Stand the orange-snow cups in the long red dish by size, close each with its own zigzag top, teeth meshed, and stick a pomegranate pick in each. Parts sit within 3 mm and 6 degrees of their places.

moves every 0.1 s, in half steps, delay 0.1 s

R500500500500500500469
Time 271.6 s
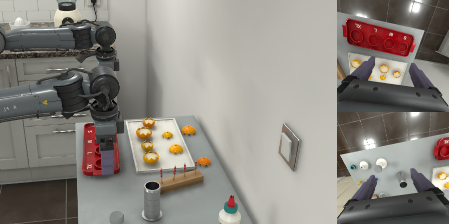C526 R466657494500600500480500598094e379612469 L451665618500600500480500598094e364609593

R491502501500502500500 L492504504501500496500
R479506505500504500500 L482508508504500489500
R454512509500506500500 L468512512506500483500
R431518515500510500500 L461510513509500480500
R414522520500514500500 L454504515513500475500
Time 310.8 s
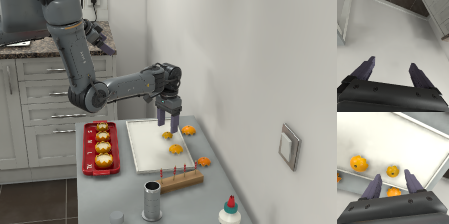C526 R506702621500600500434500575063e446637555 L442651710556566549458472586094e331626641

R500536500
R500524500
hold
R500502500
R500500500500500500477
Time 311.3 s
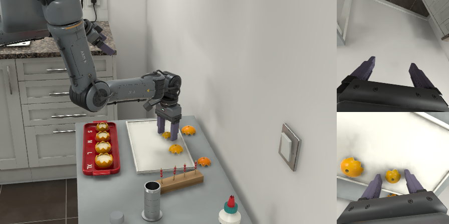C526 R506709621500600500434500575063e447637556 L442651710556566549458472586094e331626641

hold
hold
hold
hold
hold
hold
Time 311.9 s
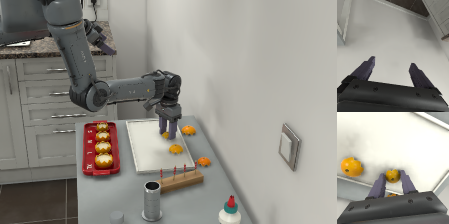C526 R507709621500600500434500575041e447637556 L442651710556566549458472586094e331626641

hold
R500488500
R497470501
R489446502
R471432502
R440450508500502500500
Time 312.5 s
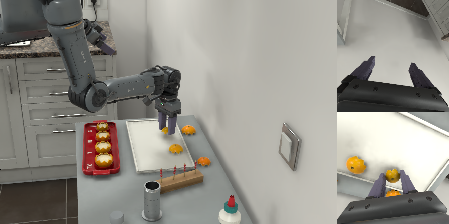C526 R505702622500600500434500575041e446637554 L442651710556566549458472586094e331626641

R410480512
R395496515500502500500
R395500515500502500500
R397500514
R395500515500502500500
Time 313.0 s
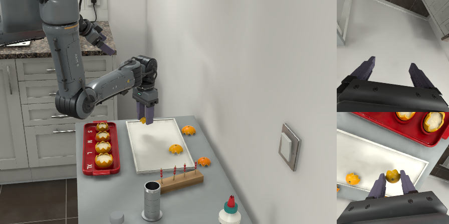C526 R480695625500600500435500576041e436639544 L442651710556566549458472586094e331626641

R395502515
R396502515499502502500
R399500514501504503500
R406500513
R435506508
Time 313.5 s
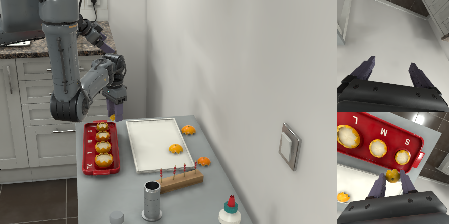C526 R451695629500600500437500578041e434639540 L442651710556566549458472586094e331626641

R468512505500500500500
R488510504
R494504500
hold
R500502500
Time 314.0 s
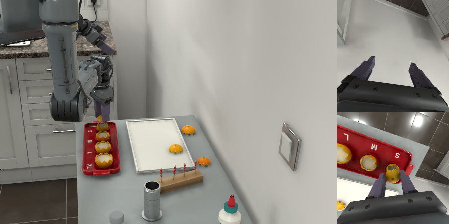C526 R444697630500600500438500578041e434639540 L442651710556566549458472586094e331626641

hold
hold
hold
R500514500
R498528499
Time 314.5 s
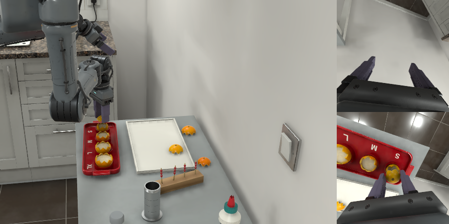C526 R444699630500600500438500578041e434639541 L442651710556566549458472586094e331626641

R498530499
R500524500500500500515
R502514501
hold
hold
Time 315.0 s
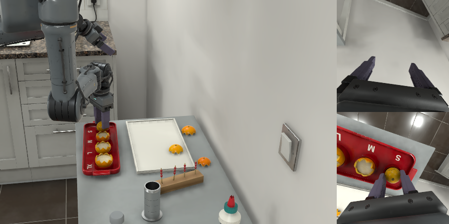C526 R444704630500600500438500578041e432639541 L442651710556566549458472586094e331626641

R500500500
hold
hold
hold
R500484500
R505470498500502500504
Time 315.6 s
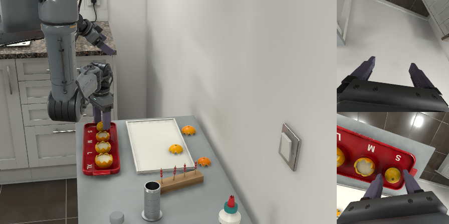C526 R444703630500600500438500578056e433639541 L442651710556566549458472586094e331626641

R531470484500506500500
R561478467501512498500
R583488454501516496500
R591496450501518496500
R593500449499520497500
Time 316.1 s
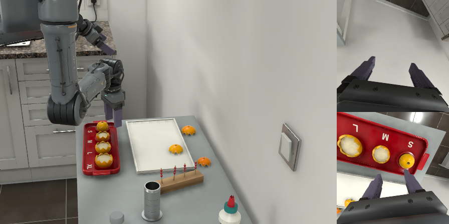C526 R458698622502600501446500584060e434639536 L442651710556566549458472586094e331626641

R595500450501520498500
R595500450501518496500
R593500449499518496500
R593500449499520496500
R595500450501520496500
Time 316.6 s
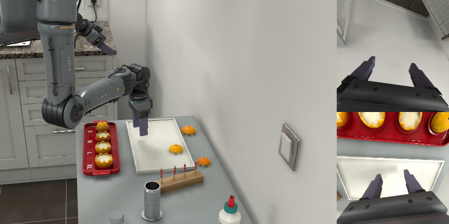C526 R484697608504600501462501592060e432639532 L442651710556566549458472586094e331626641

R595500450501520496500
R595500450501520496500
R595498450499518496500
R593498449499518496500
R593500449501520496500
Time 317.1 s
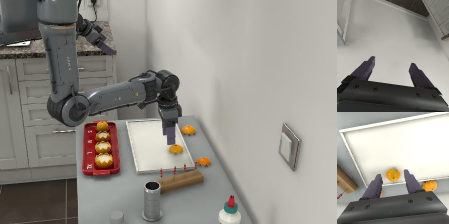C526 R513697593508600501481501598060e436639538 L442651710556566549458472586094e331626641

R593500451501520496500
R593500451499518496500
R587500455499516496500
R558508470501512498500
R527516484 L500500500
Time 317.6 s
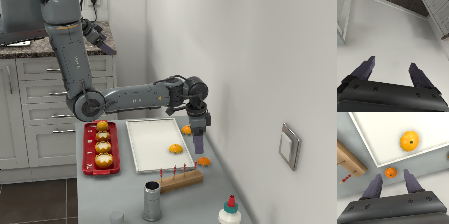C526 R535698581510599501497500600060e447638544 L442651710557566549458472586094e331626641

R508516495500502500500
R503508497
hold
hold
hold
hold
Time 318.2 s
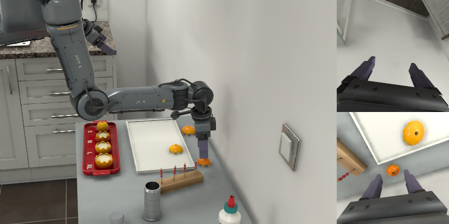C526 R537700580510600500498500600060e448638545 L442651710556566549458472586094e331626641

hold
R502512501499500496500
R504524501500500494500
R504536499499500496500
R506542500
R506536500501500498500
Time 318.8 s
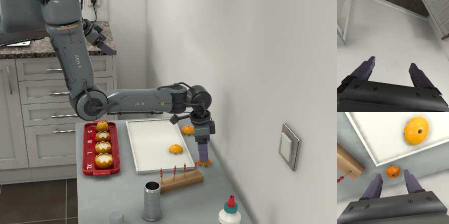C526 R537705580513599500498500600060e448638545 L442651710556566549458472586094e331626641

R504522501
R502510501
hold
hold
R500500500500500500484
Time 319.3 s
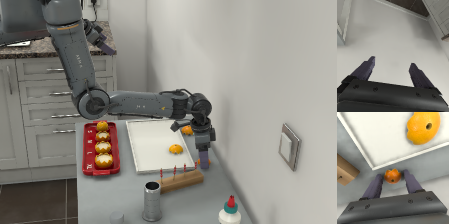C526 R538711580514599500498500600060e449637546 L442651710556566549458472586094e331626641

hold
hold
hold
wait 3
R498500499
hold
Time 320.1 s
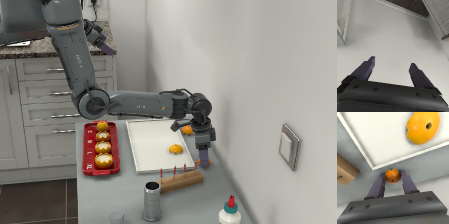C526 R538711580514599500498500600045e449638546 L442651710556566549458472586094e331626641

hold
hold
R500486500
R500466500
R496440501
R483426505
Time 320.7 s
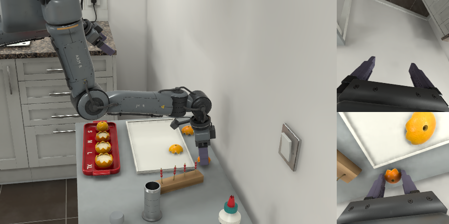C526 R538707580514599500498500600045e448638546 L442651710556566549458472586094e331626641

R451442516500502500500
R419470528500504500500
R400490534
R398498535499504502500
R400500536
